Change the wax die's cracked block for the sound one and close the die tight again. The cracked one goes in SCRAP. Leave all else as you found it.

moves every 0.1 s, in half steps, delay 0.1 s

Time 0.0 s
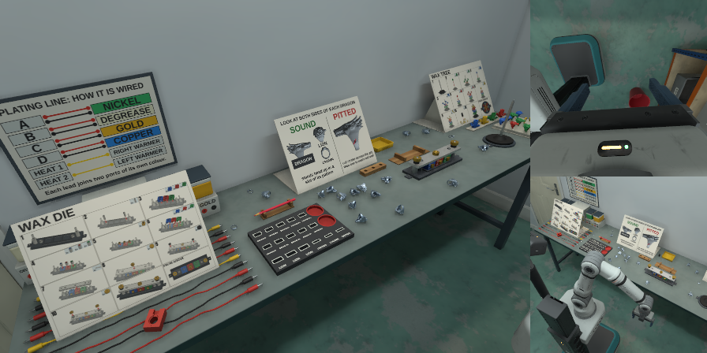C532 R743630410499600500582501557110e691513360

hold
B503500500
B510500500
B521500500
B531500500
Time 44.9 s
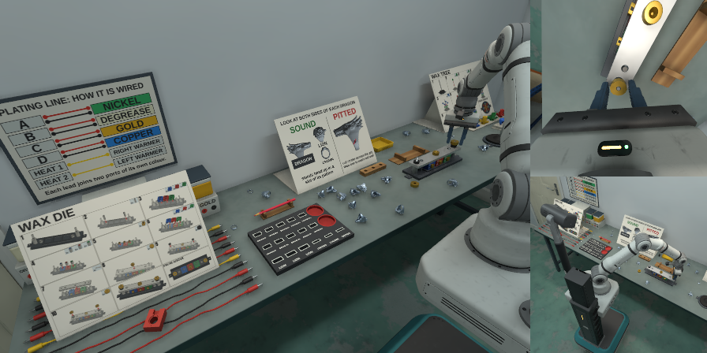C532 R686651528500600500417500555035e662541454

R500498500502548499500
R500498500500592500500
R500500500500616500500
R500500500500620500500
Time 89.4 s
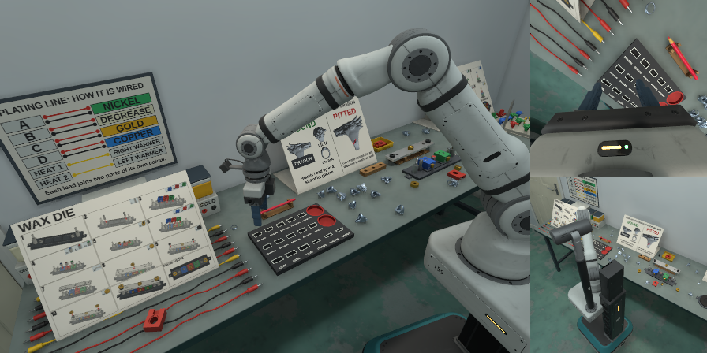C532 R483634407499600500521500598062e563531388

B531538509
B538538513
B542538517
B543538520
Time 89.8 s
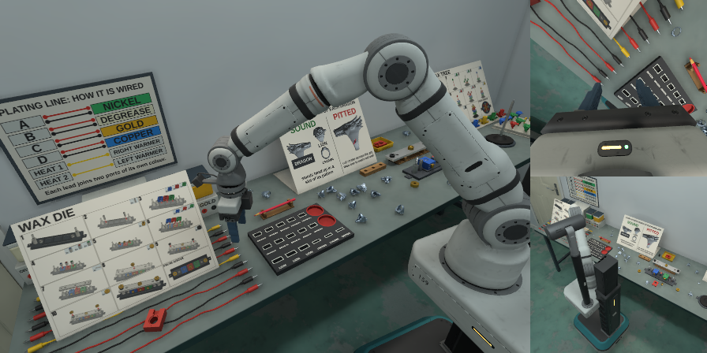C532 R466634392500600500515500599062e547531378

B541538520
B538539518
B531539512
B522540507
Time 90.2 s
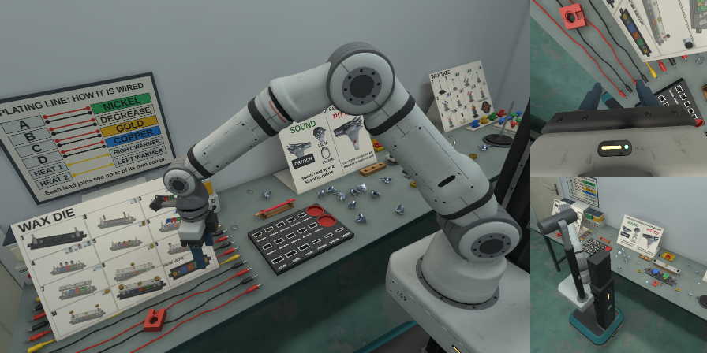C532 R448635373500600500507500600062e530531366

B511541497
hold
hold
hold
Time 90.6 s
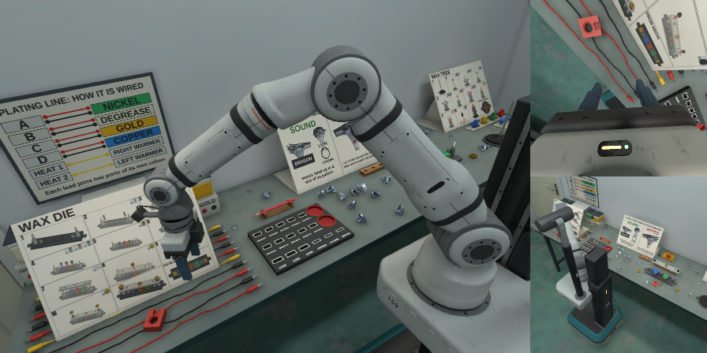C532 R445634372500600500508500600062e527531365

hold
hold
hold
hold
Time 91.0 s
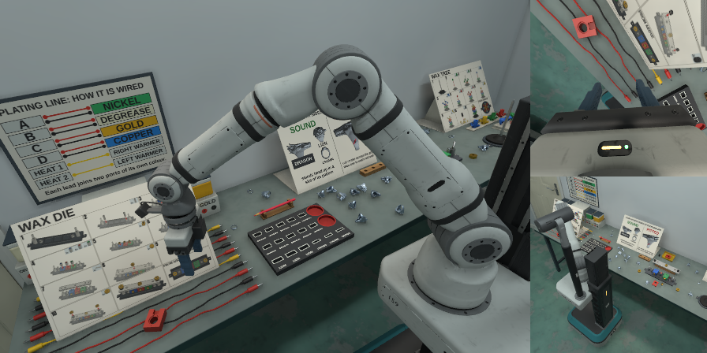C532 R446634372500600500508500600062e528531365

hold
R484510490 B500500500
R465522480
R443538469
R434542465
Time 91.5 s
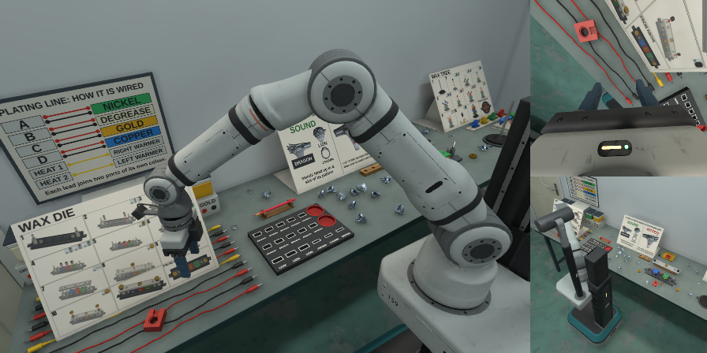C532 R440638370500600500508500600062e522536364

R428544458
R427548455
R428552457
R434554460
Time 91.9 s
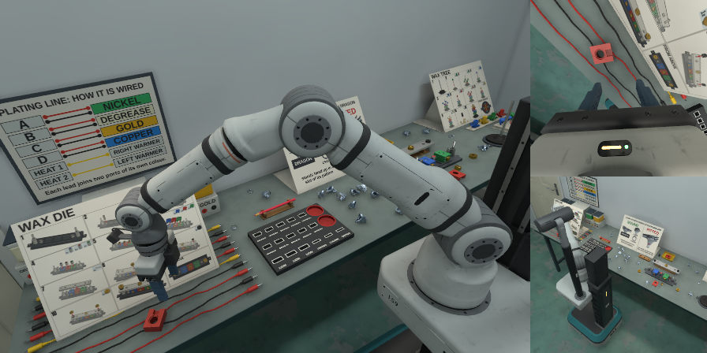C532 R426647361500600500508500600062e509551360

R447556469
R465554480
R482542491
R492528497
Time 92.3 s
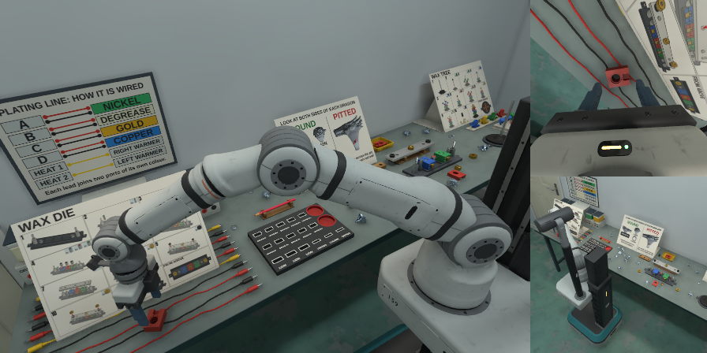C532 R417658356500600500508500600062e502563358

R500514500
hold
hold
R500498500
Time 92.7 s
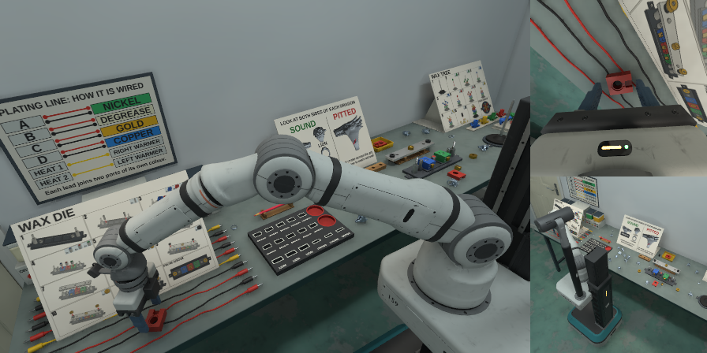C532 R417661356500600500508500600062e502564358

hold
hold
R501506502500490500500
R502512504500482500500
R502522504
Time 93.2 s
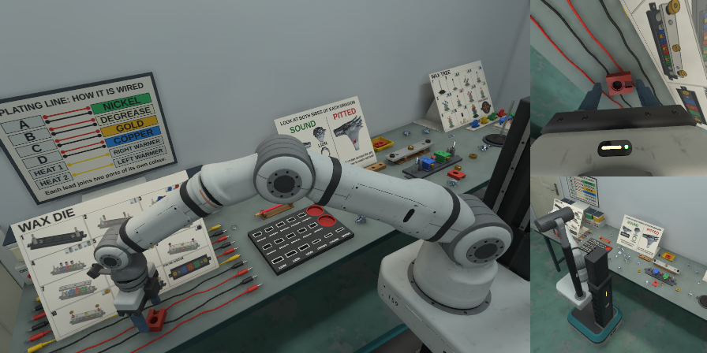C532 R417662356500600500502500600062e501564358

R501524502
R502520499
R500510500
R500504500500498500500
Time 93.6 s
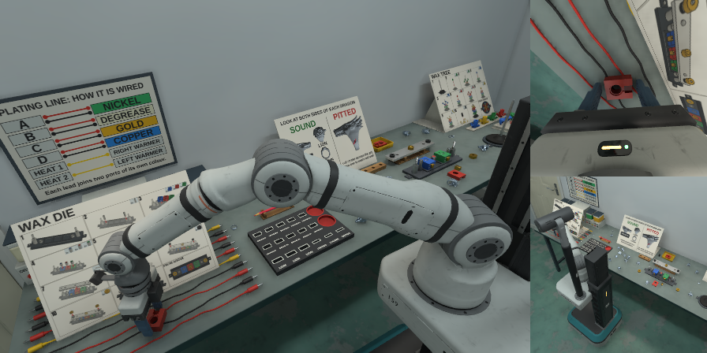C532 R417666356500600500500500600062e501566358

hold
hold
R500498500500500500479
hold
hold
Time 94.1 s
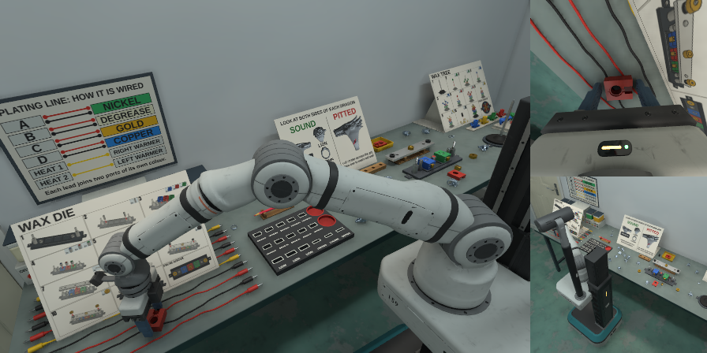C532 R417666356500600500499500600056e500566358

hold
hold
hold
R502500499500500500493
R502500499500500500504
hold
R500500500
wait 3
R500480500
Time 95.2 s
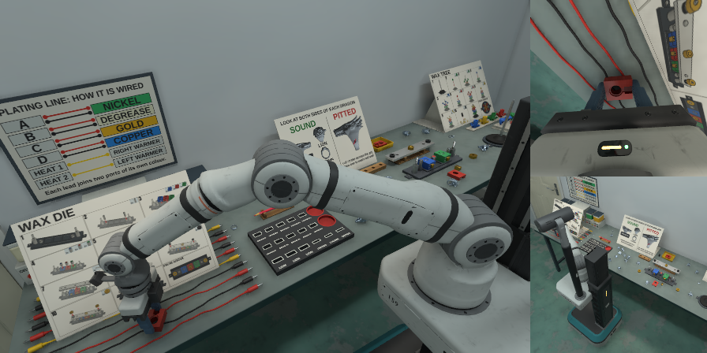C532 R417666356500600500499500600047e501566358

R500462500
R501448502
R505448504
R521446514500504500500
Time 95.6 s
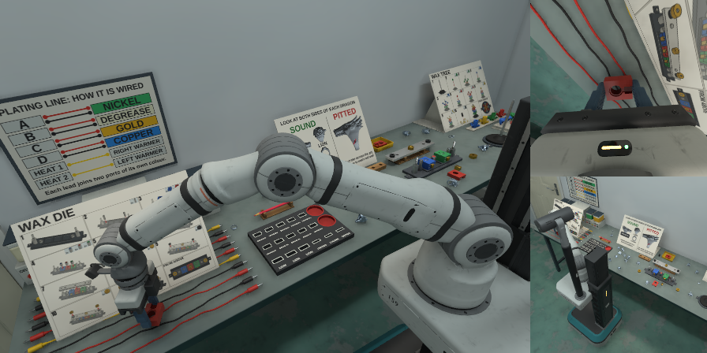C532 R417658356500600500499500600047e503562358

R543444530502506499500
R568452548500508500500
R585464559500510500500
R594472563499512498500
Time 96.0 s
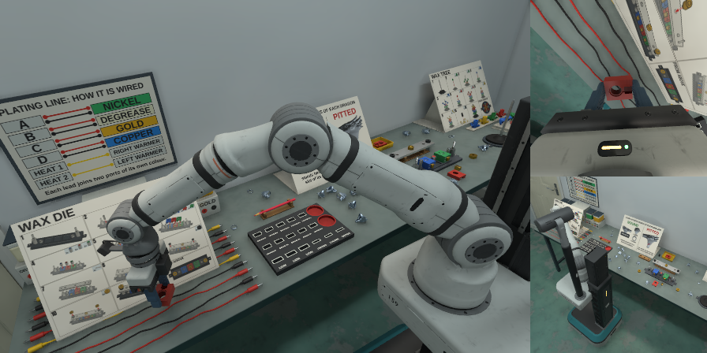C532 R429648365499600500505500600047e512547362

R597474564501512497500
R595478565501512497500
R593480564500512500500
R579492556500510500500
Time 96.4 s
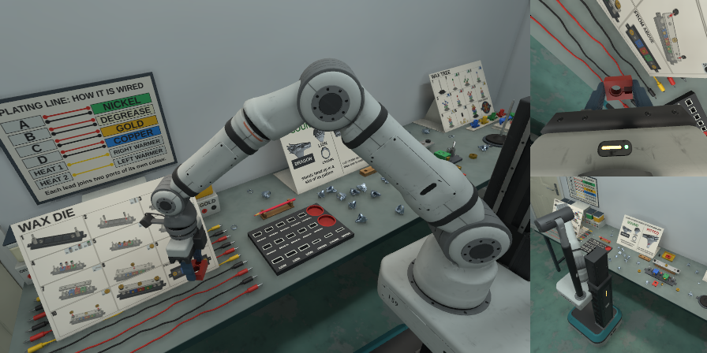C532 R448644378500600500514500599047e526533368

R561504543500508500500
R533508523
hold
hold
